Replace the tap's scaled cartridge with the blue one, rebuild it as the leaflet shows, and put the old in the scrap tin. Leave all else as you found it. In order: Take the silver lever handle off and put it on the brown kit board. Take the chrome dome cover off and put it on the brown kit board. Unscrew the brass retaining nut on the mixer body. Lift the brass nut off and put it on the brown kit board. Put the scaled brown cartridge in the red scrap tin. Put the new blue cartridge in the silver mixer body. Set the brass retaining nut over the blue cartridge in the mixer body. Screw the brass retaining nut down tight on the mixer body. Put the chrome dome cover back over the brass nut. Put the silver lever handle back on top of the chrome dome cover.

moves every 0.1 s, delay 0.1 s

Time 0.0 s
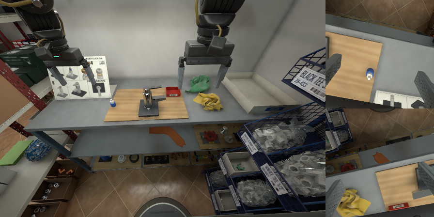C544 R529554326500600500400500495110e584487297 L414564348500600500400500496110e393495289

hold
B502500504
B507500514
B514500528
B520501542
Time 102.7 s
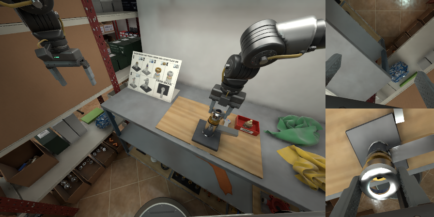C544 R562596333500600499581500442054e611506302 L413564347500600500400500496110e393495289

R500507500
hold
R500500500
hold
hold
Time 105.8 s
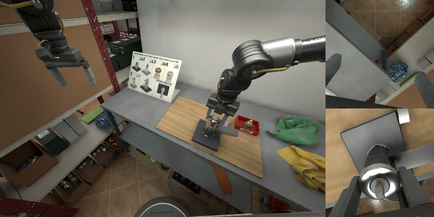C544 R562606333500600500581500442069e611512306 L413565347500600500400500496110e392495289

hold
R500495499
R500487499
R500477500
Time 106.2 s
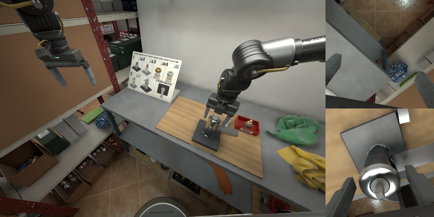C544 R562605333500600500581500442075e611512305 L413565347500600500400500496110e392495289

R500469500500500500479
R505470503
R515476508
R528486516
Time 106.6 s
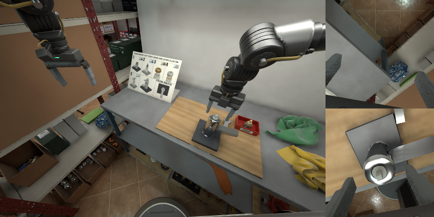C544 R562594333500600500581500442069e612506301 L413565347500600500400500496110e392495289

R539495522e515502490
R545506525e515507494
R545515525e514512498
R542525523e513518503
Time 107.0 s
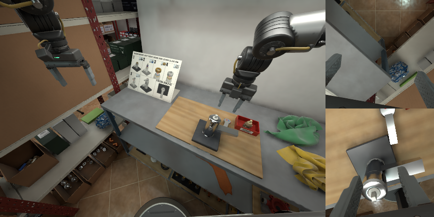C544 R578592343500600500581500442054e619508297 L413565347500600500400500496110e392495289

R537533521e511522506
R531540518e511528509
R525545515e512535511
R518545510e511535510
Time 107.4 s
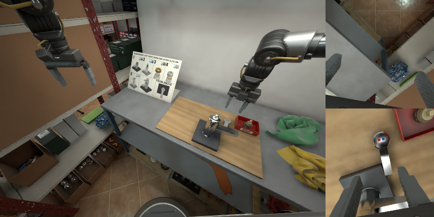C544 R591604350500600499581500442054e622515300 L413565347500600500400500496110e392495289

R510542506e509534509
R504534502e507528506
R501524501
R500514500
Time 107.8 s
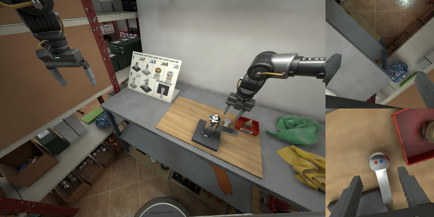C544 R596620353500600499581500442054e625529304 L413565347500600500400500496110e392495289

hold
hold
hold
R500506501
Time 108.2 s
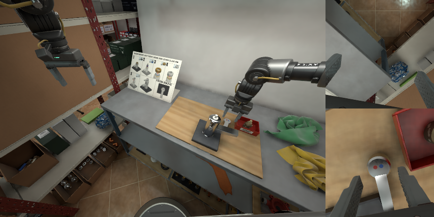C544 R596624353500600500581500442054e626531304 L413565347500600500400500496110e392495289

R501512502
R501518502
R501519502e503518503
R500518501
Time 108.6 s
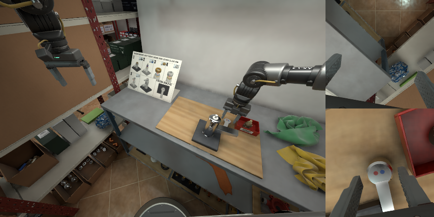C544 R597630354500600500581500442054e626536306 L413565347500600500400500496110e392495289

R501516500
R500511499
R500506499
hold
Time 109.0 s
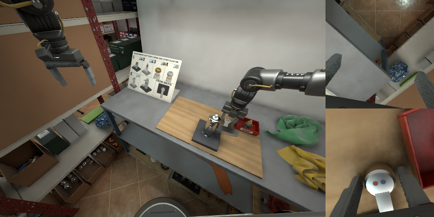C544 R597635354500600500581500442054e626539307 L413565347500600500400500496110e392495289

hold
R500500500500501500476
hold
hold
hold
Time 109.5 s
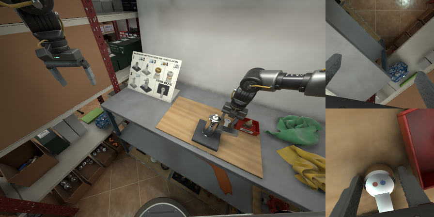C544 R597635354500600500581500441048e626540307 L413565347500600500400500496110e392495289

hold
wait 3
R500494500
R500488500
R499478500
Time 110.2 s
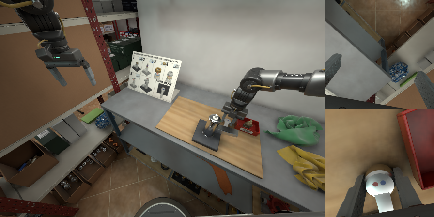C544 R597634354500600500581500441041e626539306 L413565347500600500400500496110e392495289

R499469499500498500500
R497457498500490501500
R494449496500480500500
R487446493500468500500
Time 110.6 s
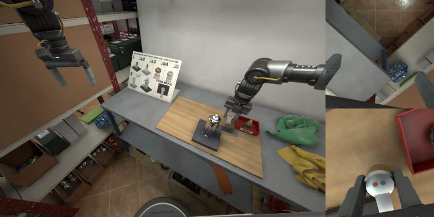C544 R596620353499600500586501448041e627530303 L413565347500600500400500496110e392495289

R480448489500458500500e491463491
R473453484499452500500e485457491
R467457481499451500500e482458491
R461464477500451500500e482466493
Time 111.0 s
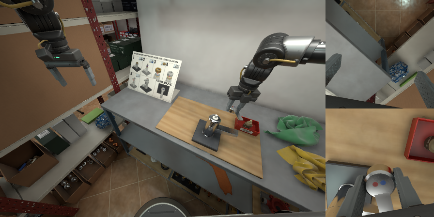C544 R589602349500600501600500496041e624518300 L413565347500600500400500496110e392495289

R458471475500451500500e483473495
R456479474500451500500e482478498
R457487475499453500500e481482501
R463497479499461500500
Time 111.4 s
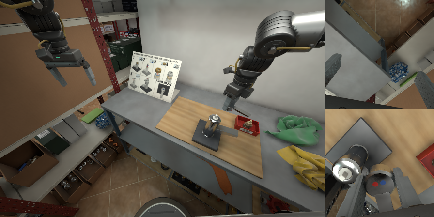C544 R573590340500600501580499560041e617506298 L413565348500600500400500496110e392495289

R473506485499471501500
R485509492499484501500
R495508497
hold
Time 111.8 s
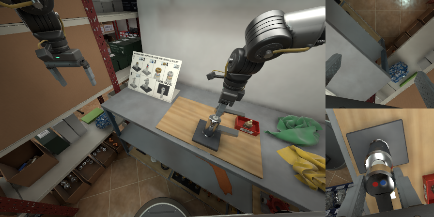C544 R562591333500600500547500588041e612504300 L413565347500600500400500496110e393495289

R500501500
hold
hold
hold
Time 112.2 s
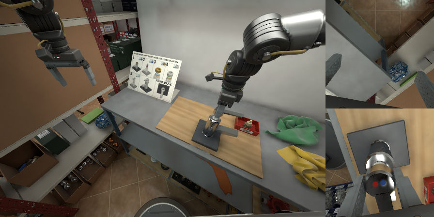C544 R562591333500600500548500588041e612505300 L413565347500600500400500496110e392495289

hold
R501502500
R500504500
R500505500
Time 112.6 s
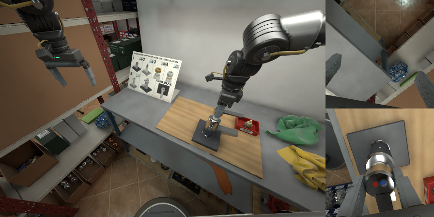C544 R562592333500600500548500588041e612505301 L413565347500600500400500496110e392495289

R500505500
R500505499
R500505499
R500505499501500500500
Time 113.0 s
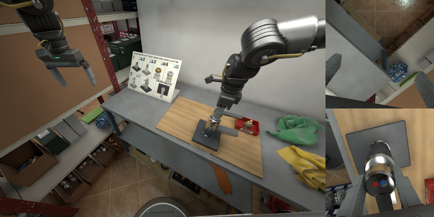C544 R562594333500600500548500588041e612506301 L413565347500600500400500496110e392495289

R500506500
R500506500
R500506500
R500505500
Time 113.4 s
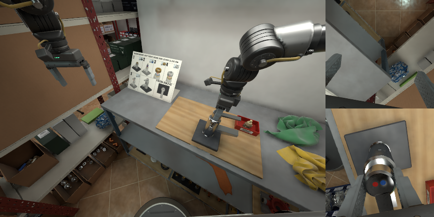C544 R562597333500600501548500588041e612508302 L413565347500600500400500496110e392495289

R500505500
R500505500
R500506500
R501506500
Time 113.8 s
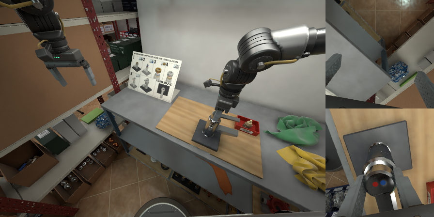C544 R561599333500600501548499588041e612509303 L413565347500600500400500496110e392495289

R500500500
hold
hold
hold
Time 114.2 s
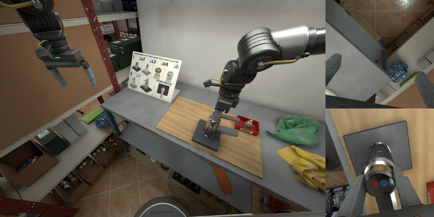C544 R561598333500600501548499588041e612509303 L413565347500600500400500496110e392495289

hold
hold
R501500500500500500521
hold
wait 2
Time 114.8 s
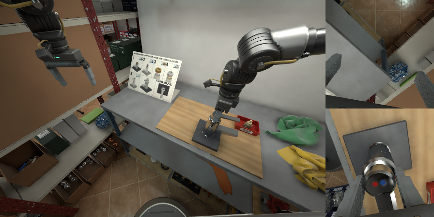C544 R562599333500600501548499588059e612509303 L413565347500600500400500496110e392495289

hold
R499495499
R499488499
R500477500
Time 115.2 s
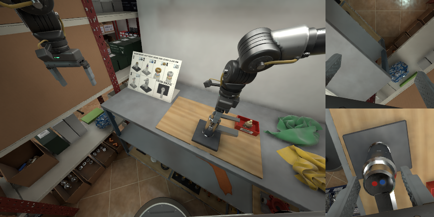C544 R562598333500600501548500588062e612508303 L413565347500600500400500496110e392495289

R500466500
R500459499
R500457499
R500462500e492476484
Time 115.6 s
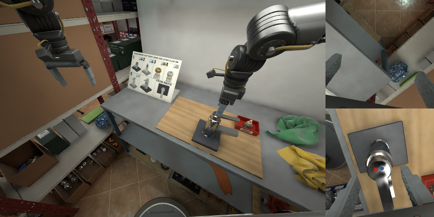C544 R562586333500600501548499588062e612502298 L413565347500600500400500496110e392495289

R500472500e490476484
R500484500e491483488
hold
hold
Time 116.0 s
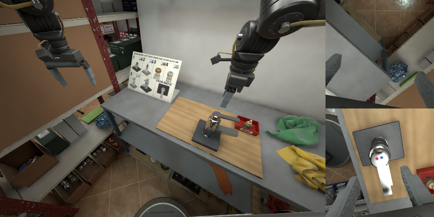C544 R562573333500600501548499588062e609493292 L413565348500600500400500496110e393495289

hold
hold
hold
hold
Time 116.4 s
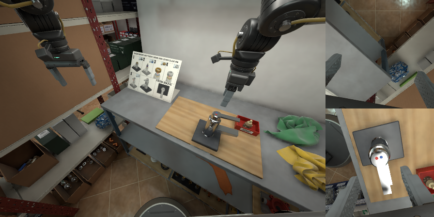C544 R562573333500600501548500588062e609493292 L413565347500600500400500496110e392495289

hold
hold
hold
hold
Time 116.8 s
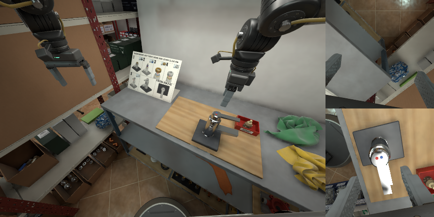C544 R562573333500600501548499588062e609493292 L413565347500600500400500496110e392495289

hold
hold
hold
hold
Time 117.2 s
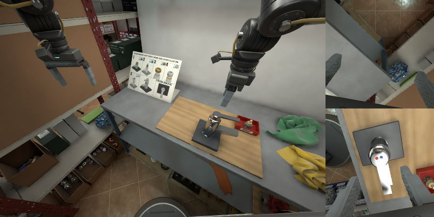C544 R562573333500600501548499588062e609493292 L413565347500600500400500496110e392495289

done
